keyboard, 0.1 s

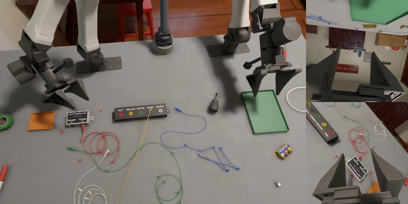R -240 598 275, 52 52 -68, -42 -54 -73, 65. L 410 599 315, 8 42 -90, 100 -8 5, 75. Camera 713, 1 91 42, 100 -1 0

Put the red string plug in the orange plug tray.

R> d2 f5 s1 q4 j5 x9
